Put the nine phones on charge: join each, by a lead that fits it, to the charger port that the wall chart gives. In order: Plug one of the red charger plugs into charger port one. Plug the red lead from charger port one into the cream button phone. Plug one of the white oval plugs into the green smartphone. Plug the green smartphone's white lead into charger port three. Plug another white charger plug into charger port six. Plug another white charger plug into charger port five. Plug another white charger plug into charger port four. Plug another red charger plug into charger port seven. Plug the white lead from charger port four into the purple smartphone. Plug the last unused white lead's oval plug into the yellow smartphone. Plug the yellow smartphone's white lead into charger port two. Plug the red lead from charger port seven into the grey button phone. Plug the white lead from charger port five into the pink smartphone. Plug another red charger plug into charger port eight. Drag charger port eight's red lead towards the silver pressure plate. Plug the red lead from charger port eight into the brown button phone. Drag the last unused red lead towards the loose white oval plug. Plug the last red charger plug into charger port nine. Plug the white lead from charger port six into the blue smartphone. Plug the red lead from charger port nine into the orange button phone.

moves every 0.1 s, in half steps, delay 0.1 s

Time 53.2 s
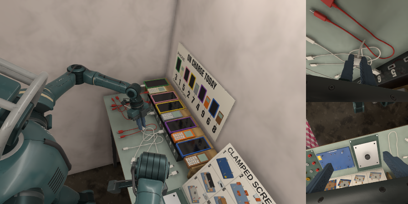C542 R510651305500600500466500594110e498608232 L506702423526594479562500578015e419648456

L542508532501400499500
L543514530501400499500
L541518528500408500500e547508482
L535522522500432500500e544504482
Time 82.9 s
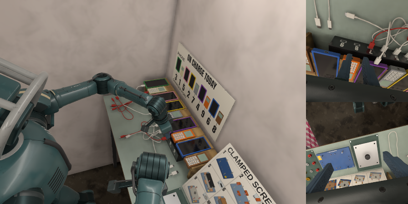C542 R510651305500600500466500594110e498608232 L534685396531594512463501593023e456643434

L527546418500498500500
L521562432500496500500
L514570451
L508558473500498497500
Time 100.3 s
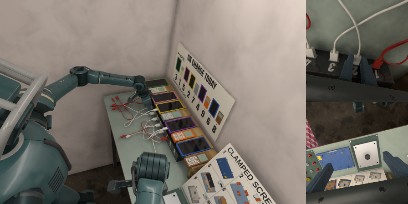C542 R510651305500600500466500594110e498608232 L513709468530594514465497594025e422650455

hold
hold
L497496500
L494486497
L490466496
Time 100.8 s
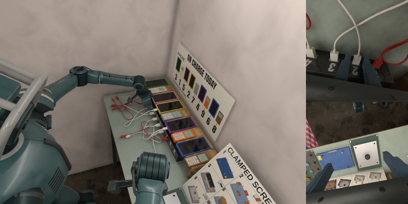C542 R510651305500600500466500594110e498608232 L513708468530594514465497594027e421650455

L483448494
L479436493499508501500
L478434488499520501500
L474442473499546501500
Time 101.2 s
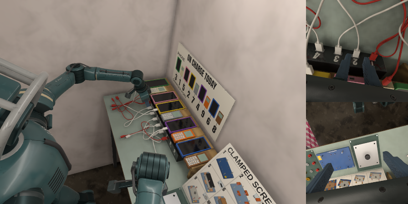C542 R510651305500600500466500594110e498608232 L510698466530594513468497595027e417646456

L467460457500572503497
L464476446499586504500
L461488437499592504500
L466496433499592504500e483490503
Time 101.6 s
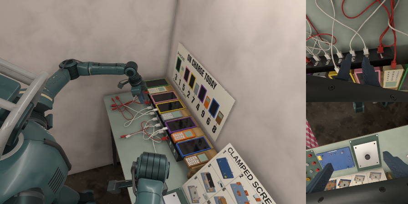C542 R510651305500600500466500594110e498608232 L502688458531595498517497599024e410643458

L464498432500594503500e496492501
L466500433500594503500
L464504432500596503500
L466504433500594503497
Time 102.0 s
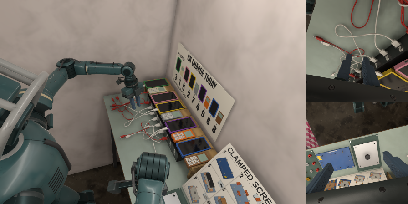C542 R510651305500600500466500594110e498608232 L493687441518596477583498556024e409643458

L466506433503592503497
L466510433503592503500
L467514434501594501500e528504495
L469524439503594500500e530508493
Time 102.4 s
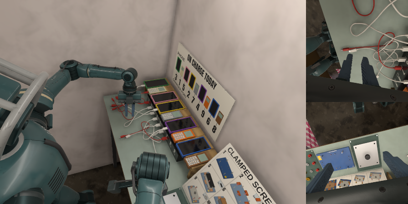C542 R510651305500600500466500594110e498608232 L485689426498596473599499488021e414644457

L473534446503592500500e536514491
L479552461503592500500e537516489
L489558477501584499500
L495546489500562500500
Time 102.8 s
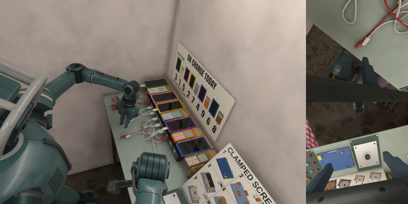C542 R510651305500600500466500594110e498608232 L480698416482597483567500426021e421648455

L497526497500534500500
L500512500501514499500
hold
hold
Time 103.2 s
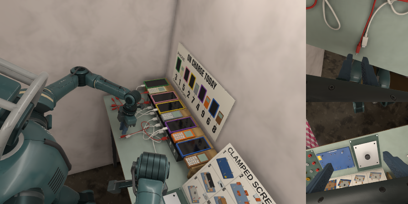C542 R510651305500600500466500594110e498608232 L480704415478597489548500412021e423649454

L494504497
L490512496499500499496
L492526497
L494538497500498500500
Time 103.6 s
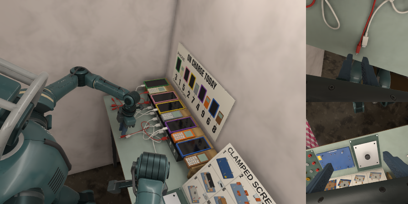C542 R510651305500600500466500594110e498608232 L479705415479597488548500412020e422650454

L499540499
L504534501
L507520504
L508506506
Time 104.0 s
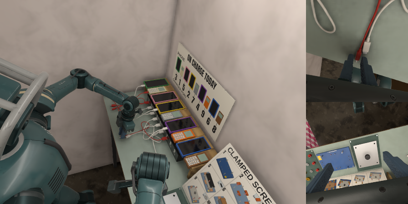C542 R510651305500600500466500594110e498608232 L478713415479597488549500413017e422653454

L507502504
L504502501
hold
hold
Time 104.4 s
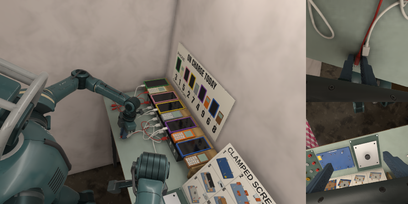C542 R510651305500600500466500594110e498608232 L480714415479597488548500413017e423653454

L500502500500500500483
hold
hold
hold
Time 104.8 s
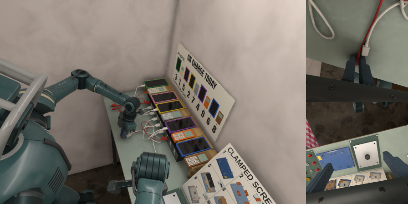C542 R510651305500600500466500594110e498608232 L480714416479597488549500413009e423653454

hold
hold
L499494499
L500484500499496499500
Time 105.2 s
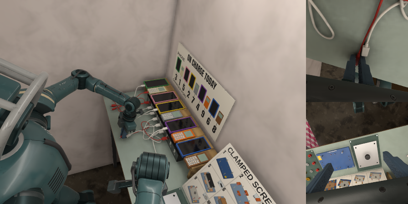C542 R510651305500600500466500594110e498608232 L480714415479597488548500413008e423653454

L501466501500476500500
L504450501500454500500
L511444503500430500500
L518444507499412501500e479476510
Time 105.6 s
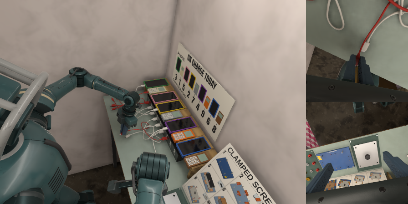C542 R510651305500600500466500594110e498608232 L481704416485597482575499433008e419650455

L528448509499404501500e483476508
L535452511500402500500
L544458513500402500500
L548466515500404500500
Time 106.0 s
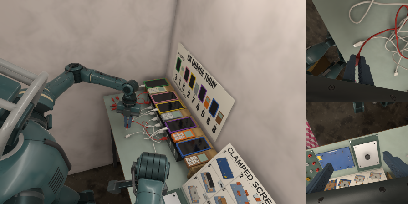C542 R510651305500600500466500594110e498608232 L487694418499597476600500493008e417647456

L552474516500404500500
L556480518500402500500
L558486517500404500500e521488496
L559490518500402500500
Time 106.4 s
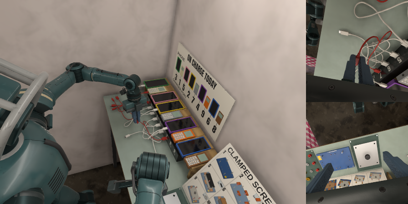C542 R510651305500600500466500594110e498608232 L499689421515597481579500562008e419646456

L559494518500402500500
L556502518500404500500
L556508518500404500500
L555512516500408500500
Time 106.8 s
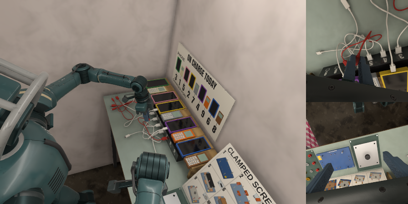C542 R510651305500600500466500594110e498608232 L513689425524597498507500600008e430645452

L549518516500426500500
L539520515500448500500
L524514510501472499500e520498489
L513506504
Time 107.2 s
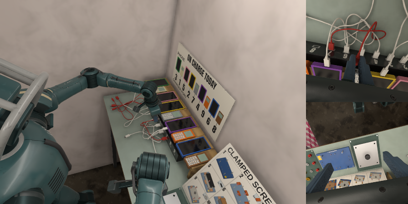C542 R510651305500600500466500594110e498608232 L522692428522597508465500594008e438646448

hold
hold
hold
L501500501
hold
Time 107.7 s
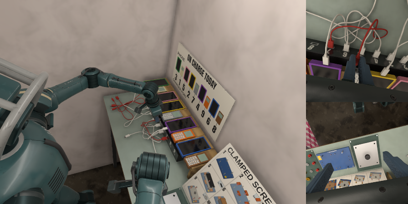C542 R510651305500600500466500594110e498608232 L523692429523597508465500594008e439646448

L501502504
L504502507
L506500509
L507500504
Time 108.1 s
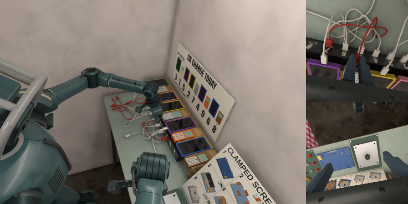C542 R510651305500600500466500594110e498608232 L524693430523597508465500594008e439646448

L508500506
L510500504
L510500504
L511502506
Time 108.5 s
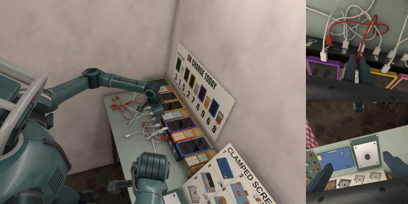C542 R509651305500600500466500594110e498608232 L525692430522597508466500594008e440646447

L511502506
L514502506
L515502507
L517502509
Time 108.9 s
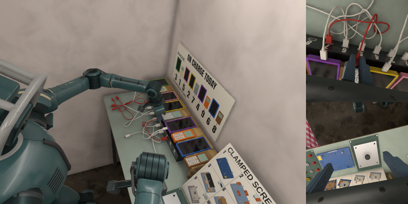C542 R509651305500600500466500594110e497608232 L527692431522597508466500594008e442646446

L514502509
L515502507
L517502509
L504504501500500500500
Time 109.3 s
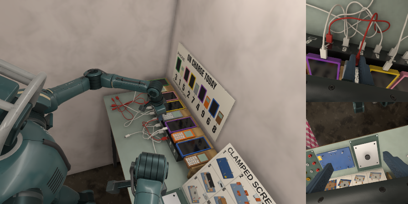C542 R509651305501600501466500594110e498608232 L527692431520598507466500594008e443646445

L503504503500500497500
hold
hold
L506502503501498499500
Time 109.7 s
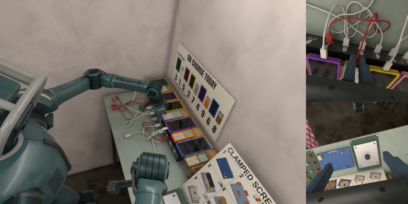C542 R509651305500600500466500594110e498608232 L527692431521597507466500594008e442646445

hold
hold
L503502503
L499502501499500499512
hold
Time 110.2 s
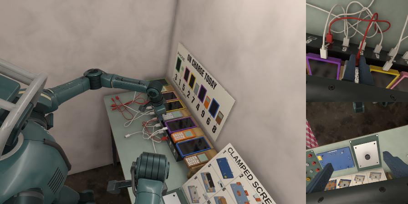C542 R510651305500600500466500594110e498608232 L527692431522597508465500594008e442646446

L499500499
L499498499
hold
L497496500
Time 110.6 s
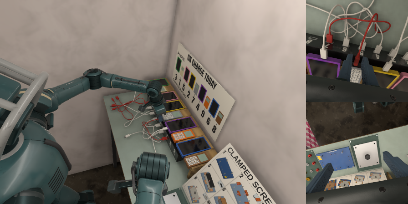C542 R510651305500600500466500594110e498608232 L527692431522597507465501594020e442646446

L496490499500502500500
L487480496500514500500
L478468491500530500500
L463468488500554500500
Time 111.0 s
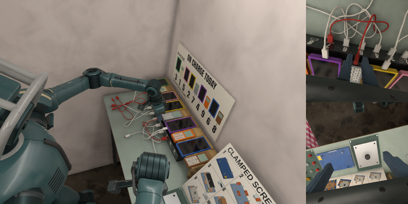C542 R510651305500600500466500594110e498608232 L526690431522597506470501595020e440645447

L451478484500580500503
L445488481500594500500
L444496479500598500500
L444502479500596500500e464496515
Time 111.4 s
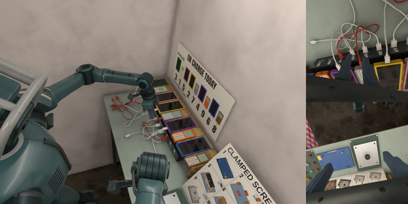C542 R510651305500600500466500594110e498608232 L515685427523597494525500597023e431644452

L442506478500598500500
L445510481500596500500
L445514481500598500500
L445520481500600500500
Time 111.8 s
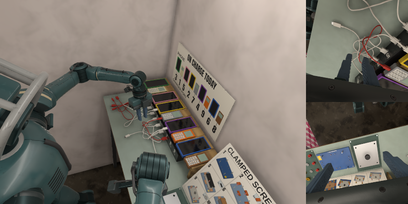C542 R510651305500600500466500594110e498608232 L503686423513597480584500554023e424644455

L449526482500598500500
L454534484500598500500e501506499
L458540485500596500500
L466546488500596500500
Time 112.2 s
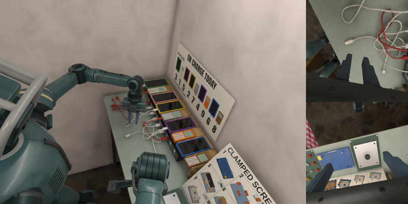C542 R510651305500600500466500594110e498608232 L491691419496597476598499481023e422647455

L476554490499596501500
L486546494499578501500
L493528498500550500500
L497514500501526499500
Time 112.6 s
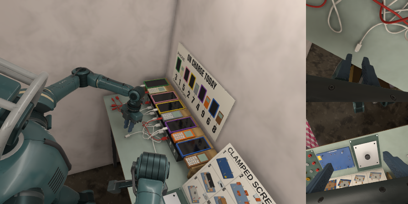C542 R510651305500600500466500594110e498608232 L486703417481597484561499421023e426651453

L500506500
hold
hold
hold
L503506500
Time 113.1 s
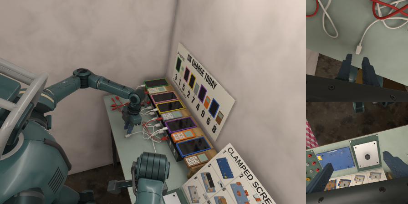C542 R510651305500600500466500594110e498608232 L485704417480597486555500417023e426651453

L504516499
L504532499
L503542500501498501500
L501538501e503506497
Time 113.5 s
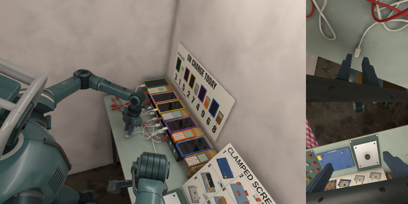C542 R510651305500600500466500594110e498608232 L486708417480597486556499417023e427653452

L501526501
L500514500
L499508499
hold
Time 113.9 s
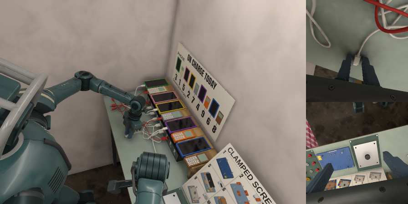C542 R510651305500600500466500594110e498608232 L486714417480597487556500417023e427654452

L500502500500500500477
hold
hold
hold
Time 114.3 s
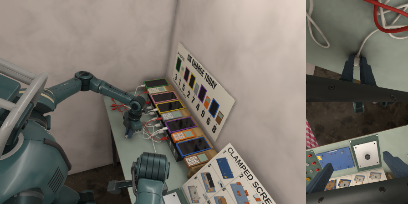C542 R510651305500600500466500594110e498608232 L487714417480597487556500417011e427654452

hold
hold
hold
L500494500
L501484501500496500500
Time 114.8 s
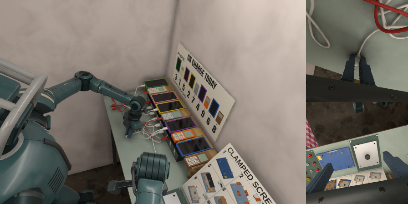C542 R510651305500600500466500594110e498608232 L486714417480597487556500417011e427654452

L504464501500478500500
L503448506500456500500
L505440517500434500500
L509440527500416500500
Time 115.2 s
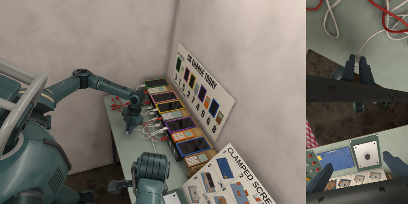C542 R510651305500600500466500594110e498608232 L487705418484597482575500433011e425652453

L515446538500408500500
L519454548500406500500
L522462557500404500500e469480511
L522470560500406500500e470480509
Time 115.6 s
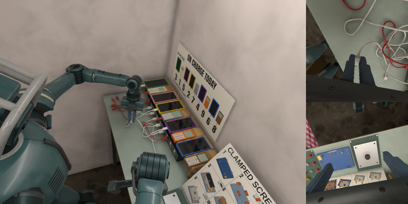C542 R510651305500600500466500594110e498608232 L491694427499597476600500498011e418648456

L523476564499406499500e476486507
L524482565500406500500e482492504
L526488567500406500500e489492503
L526492567501404499500
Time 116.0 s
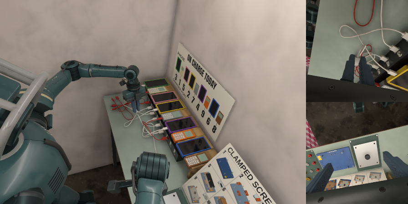C542 R510651305500600500466500594110e498608232 L496689441515597481576501565011e413645457

L527496566501406499500
L529500567501404499500
L531508564500406500500
L533512560500410500500
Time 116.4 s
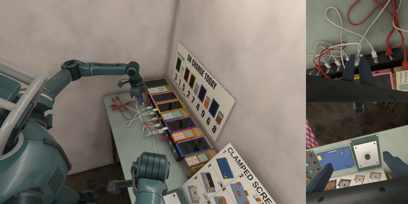C542 R510651305500600500466500594110e498608232 L502688456524597497513500599011e413644457

L533518546501428499500e534502492
L531520529501452499500e534500492
L521512516501476499500
L513506507
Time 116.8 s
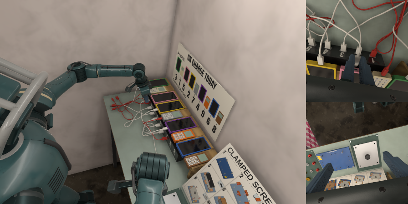C542 R510651305500600500466500594110e498608232 L509692465523597508466500594011e421645456

L506502503500500500500
hold
hold
hold
hold
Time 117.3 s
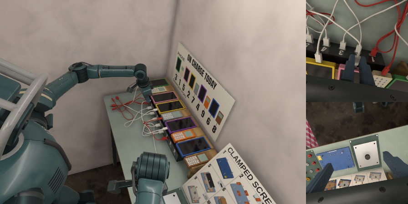C542 R510651305500600500466500594110e498608232 L511693465523597508465500594011e422645455

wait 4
L503500503
L506502506
L508500506
L510500504
L510500504
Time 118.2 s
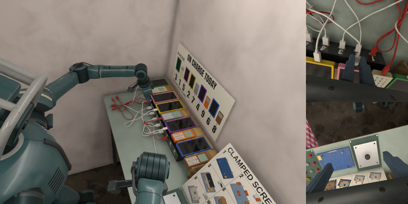C542 R510651305500600500466500594110e498608232 L512693466523597508465500594011e424645454

L511502506
L513502504
L514502506
L517502506
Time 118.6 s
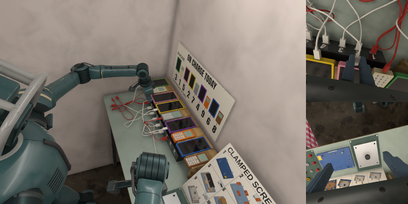C542 R509651305500600500466500594110e498608232 L513692467523597508465500594011e426645454

L518502507
L514502506
hold
hold
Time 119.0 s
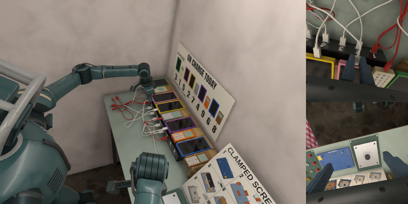C542 R509651305500600501466500594110e498608232 L514692467521597508465500594011e428645453

L506502503501500499500
L500500500500500500512
hold
hold
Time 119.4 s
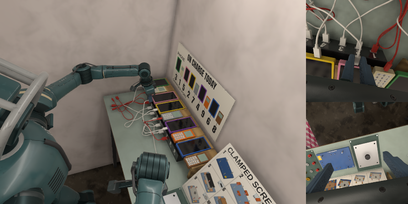C542 R510651305500600500466500594110e498608232 L514692467521598507466500594017e428645453

L499500499
hold
L497496500
L493488498500498500500
